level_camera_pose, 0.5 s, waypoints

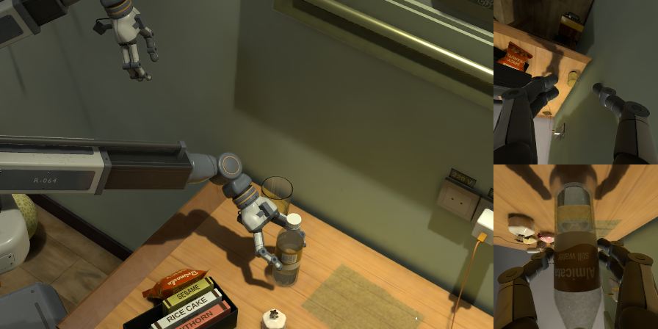R 186 1443 1137, 64 59 -49, 61 0 79, 64, tips 0 -42 145, 12 39 147, -12 39 147. L -153 1145 1427, 37 92 -6, 27 -4 96, 52, tips 0 35 145, 12 -34 147, -12 -34 147. Camera 1537, 4 71 70, 100 -6 0
R547861534564559451561500579064t500500500i500500500m500500500 L462786607537592494527496596052t500500500i500500500m500500500

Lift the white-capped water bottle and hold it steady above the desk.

R547861534564559451561500579043t500504500i500497500m500495500 L466787601535593492535495594052
